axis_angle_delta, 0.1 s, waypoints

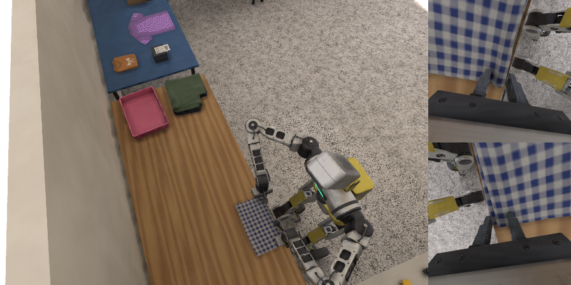R 309 -151 797, -2 12 -99, 100 2 -2, 31. L 303 104 797, 0 -12 -99, -100 -4 1, 35. Base. Camera 682 345 2393, -13 -51 -85, -94 33 -5

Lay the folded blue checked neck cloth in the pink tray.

right position: 0.4 0.0 -0.2; rotation: -0.01 0.99 0.11 0.3; gripper: 2.5
left position: 0.4 0.0 -0.1; rotation: -0.72 0.14 -0.68 0.4; gripper: 2.9
base: 0.0 0.0 0.1
